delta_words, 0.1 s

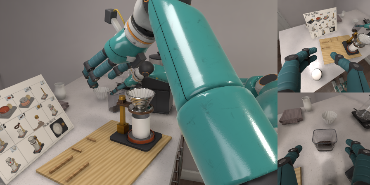R -95 442 1219, -54 64 54, 71 0 70, 116, tips 0 -67 145, 12 66 147, -12 66 146. L -80 154 514, -53 67 51, 71 2 71, 35, tips 0 27 145, 12 -26 147, -12 -26 146. Base. Camera 579, 0 35 94, 100 1 0

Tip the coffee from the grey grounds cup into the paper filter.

R right 0 tipaway 0 open 1t500500500i500500500m500500500 L down 1 open 1t500500500i500499500m500500500 B500500500
